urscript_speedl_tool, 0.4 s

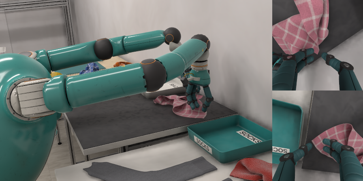R 200 454 1184, -2 100 3, -58 -3 81, 27, tips 0 -23 145, 12 21 146, -12 22 147. L 211 427 1320, 37 92 -11, 49 -9 87, 19, tips 0 19 145, 12 -18 146, -12 -18 147. Base. Camera 498, -2 30 95, 100 8 0

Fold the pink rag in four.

speedl(in_tool([0.000, 0.000, 0.000, 0.00, 0.00, 0.00]), a=5) # right
rq_move(199) # right
set_thumb([0.000, 0.000, 0.000]) # right
set_index([0.000, 0.000, 0.000]) # right
set_middle([0.000, 0.000, 0.000]) # right
speedl(in_tool([0.003, -0.002, 0.005, 0.00, 0.00, 0.00]), a=5) # left
rq_move(215) # left
set_thumb([0.000, 0.000, 0.000]) # left
set_index([0.000, 0.000, 0.000]) # left
set_middle([0.000, 0.000, 0.000]) # left
set_base([0.000, 0.000, 0.000])
